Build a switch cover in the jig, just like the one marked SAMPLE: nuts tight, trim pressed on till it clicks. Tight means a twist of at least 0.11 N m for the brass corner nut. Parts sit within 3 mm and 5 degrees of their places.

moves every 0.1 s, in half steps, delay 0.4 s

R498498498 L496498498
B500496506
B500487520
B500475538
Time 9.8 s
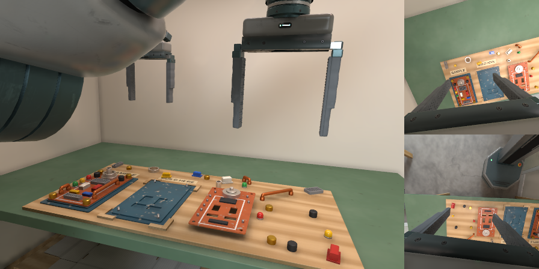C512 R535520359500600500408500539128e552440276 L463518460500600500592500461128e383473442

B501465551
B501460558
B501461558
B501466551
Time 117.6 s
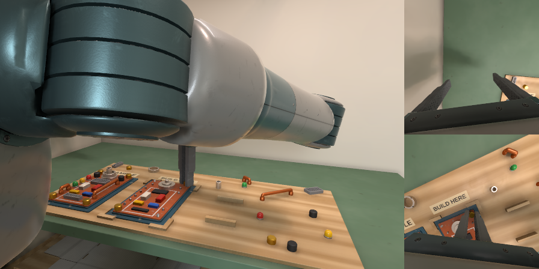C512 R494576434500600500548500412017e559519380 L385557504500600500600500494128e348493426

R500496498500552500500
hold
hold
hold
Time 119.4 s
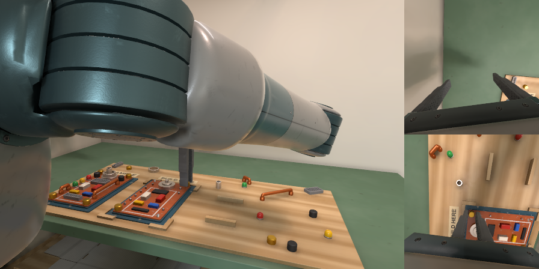C512 R493575434500600500466500406024e558522380 L385557504500600500600500494128e348493426

R500498498500362500500
R500498498500360500500
R500498498500358500500
R500496498500358500500
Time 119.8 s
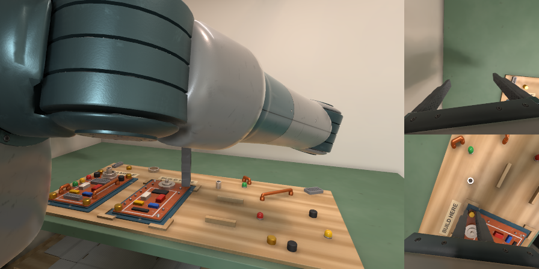C512 R493576434500600500508500400024e558521380 L385557504500600500600500494128e348493426

R500496498500358500500
R500498498500358500500
R500498498500358500500
R500498498500358502500
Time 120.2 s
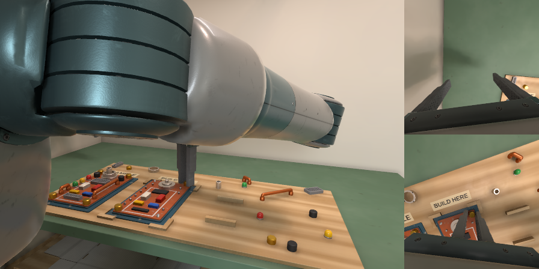C512 R494575434500600500585500447024e559517380 L385557504500600500600500494128e348493426

R500498498500358500500
R500498498500358500500
R498498498500358500500e500484504
R498498498500358500500
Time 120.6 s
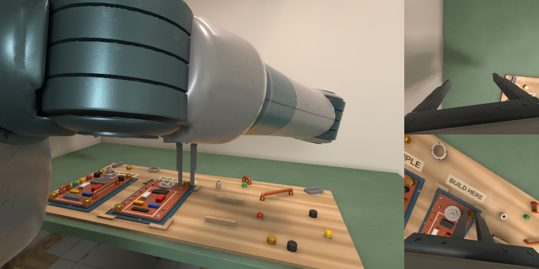C512 R494575434500600500596500527024e559515380 L385557504500600500600500494128e348493426

R500498498500358500500
R500498498500358500500
R500498496500358500500
R500498498500360500500
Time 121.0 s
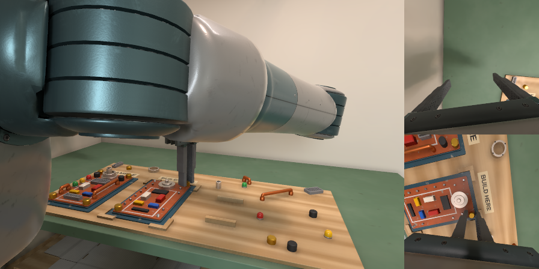C512 R494576434500600500544500590024e560513380 L385557504500600500600500494128e348493426

R500496498500360500500
R500498498500358500500
R498498498500358500500
R498498498500358498500e498488504
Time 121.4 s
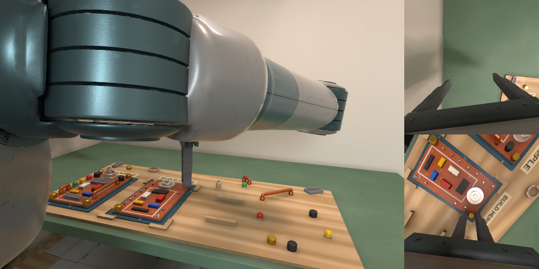C512 R494576434500600500463500593024e560511380 L385557504500600500600500494128e348493426

R498498498500358498500
R500498498500358498500
R500498498500384500500
R500498498500428500500
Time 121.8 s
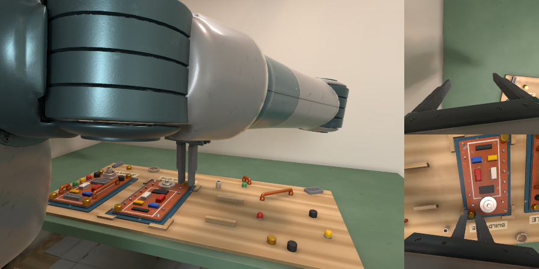C512 R494575434500600500406500535024e560510380 L385557504500600500600500494128e348493426

hold
hold
R500498498500498500477
hold
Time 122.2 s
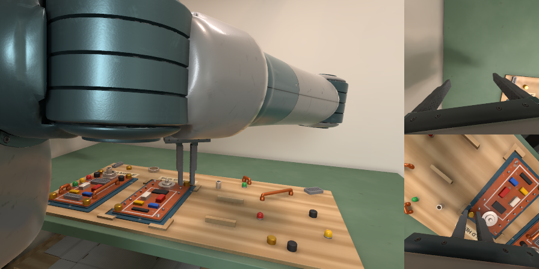C512 R494575434500600500406500467024e560508381 L385557504500600500600500494128e348493426

hold
hold
R498498498500526500500
R498498498500570500500
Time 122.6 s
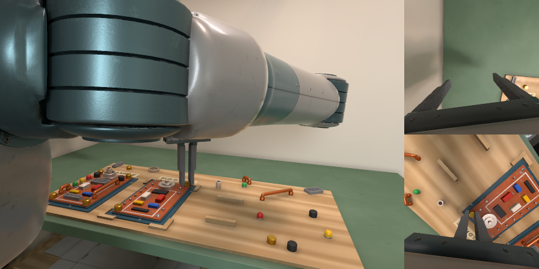C512 R494575434500600500407500462017e560508381 L385557504500600500600500494128e348493426

R498498498500610500500
R498498498500632500500
R498498498500640500500e496508502
R498498498500642500500
R498498498500642500500
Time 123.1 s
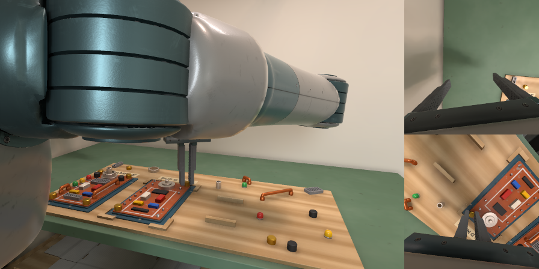C512 R494575434500600500401500485017e560509381 L385557504500600500600500494128e348493426

R498498498500642500500
R498498498500642500500
R498498498500642500500
R498498498500642500500e496508502
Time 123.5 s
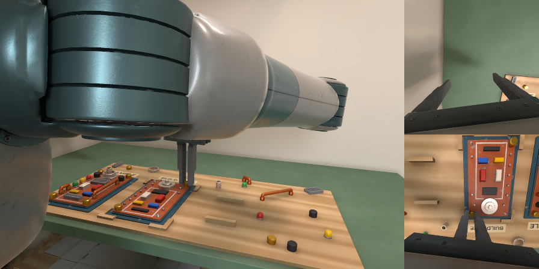C512 R494576434500600500421500562017e560510380 L385557504500600500600500494128e348493426

R498498498500642500500
R498498498502642500500
R496498500502642500500
R498498500502642500500
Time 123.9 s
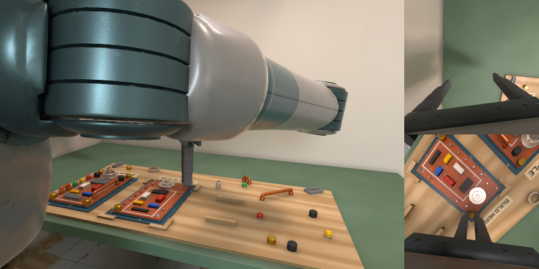C512 R494576434500600500493500600017e560512380 L385557504500600500600500494128e348493426

R498498500502642500500
R498496500502642500500
R498496500502642500500e498510500
R498496500502642500500
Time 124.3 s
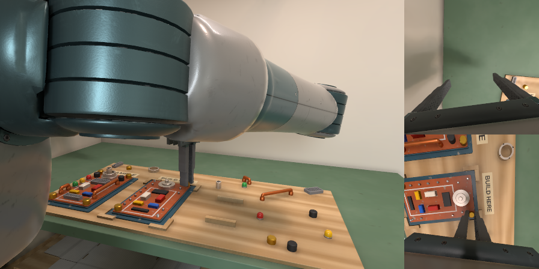C512 R494576433500600500569500572017e559514380 L385557504500600500600500494128e348493426

R498496500502642500500
R498496500502642500500
R498496500500642500500
R498496500500642500500
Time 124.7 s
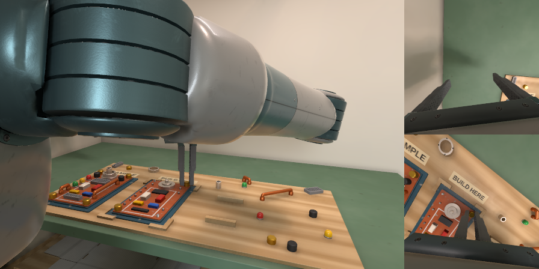C512 R494576433500600500600500497017e559516380 L385557504500600500600500494128e348493426

R500496500500642500500
R500496500500642500500
R500498500500642500500e494512502
R500496498500616500500
